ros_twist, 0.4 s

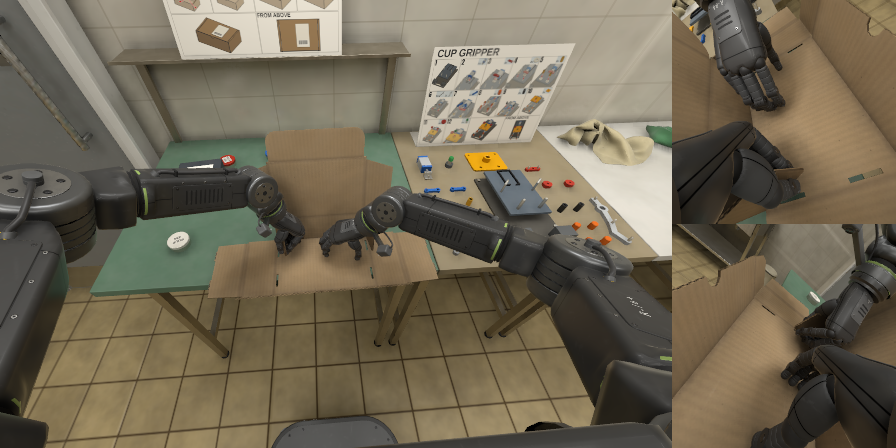R 498 -47 864, 1 1 -100, 22 98 1, 62, tips 15 1 105, 17 76 105, 3 76 105, -10 77 102, -23 77 91. L 516 89 872, -17 33 -93, -28 89 36, 0, tips 13 -30 104, 17 -41 105, 4 -42 104, -10 -41 102, -22 -39 92. Base. Camera 118 -6 1439, 64 -5 -77, -7 -100 0

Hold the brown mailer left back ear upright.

right_twist: {linear: {x: 0.000, y: 0.000, z: 0.000}, angular: {x: 0.00, y: 0.00, z: 0.00}}
right_gripper: {position: 0.060}
right_thumb: {thumb_x: -0.005, thumb_y: 0.003, thumb_z: 0.000}
right_index: {index_x: 0.000, index_y: 0.000, index_z: 0.000}
right_middle: {middle_x: 0.000, middle_y: 0.000, middle_z: 0.000}
right_ring: {ring_x: 0.000, ring_y: 0.000, ring_z: 0.000}
right_little: {little_x: 0.000, little_y: 0.000, little_z: 0.000}
left_twist: {linear: {x: -0.001, y: 0.001, z: 0.002}, angular: {x: 0.00, y: -0.36, z: 0.01}}
left_gripper: {position: 0.000}
left_thumb: {thumb_x: 0.000, thumb_y: 0.000, thumb_z: 0.000}
left_index: {index_x: 0.000, index_y: 0.000, index_z: 0.000}
left_middle: {middle_x: 0.000, middle_y: 0.000, middle_z: 0.000}
left_ring: {ring_x: 0.000, ring_y: 0.000, ring_z: 0.000}
left_little: {little_x: 0.000, little_y: 0.000, little_z: 0.000}
cmd_vel: {linear: {x: 0.000, y: 0.000}, angular: {z: 0.000}}
